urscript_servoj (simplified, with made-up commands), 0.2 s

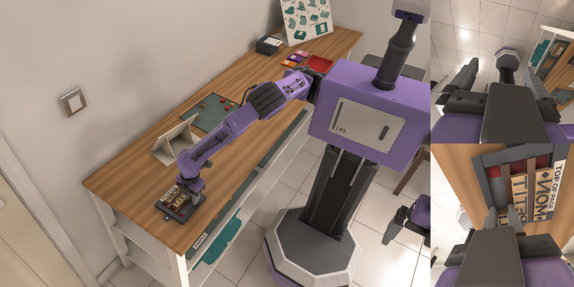R joints 113 -2 -33 90 66 -47 -45, 487 -434 36, 0 0 -100, -2 -100 0, 24. L joints 146 8 26 56 18 -117 55, 573 192 469, 0 0 -100, 0 -100 0, 94. Torso joints 781. Base. Camera 1018 36 1033, -58 -40 -71, -57 82 0
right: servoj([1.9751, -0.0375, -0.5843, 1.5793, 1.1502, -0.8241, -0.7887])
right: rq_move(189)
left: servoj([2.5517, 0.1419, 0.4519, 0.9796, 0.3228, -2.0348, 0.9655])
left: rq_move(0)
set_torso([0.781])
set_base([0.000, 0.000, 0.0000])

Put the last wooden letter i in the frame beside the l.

right: servoj([1.9706, -0.0328, -0.5856, 1.5706, 1.1486, -0.8280, -0.7860])
right: rq_move(148)
left: servoj([2.5497, 0.1383, 0.4528, 0.9755, 0.3249, -2.0375, 0.9683])
set_base([0.000, 0.000, 0.0003])
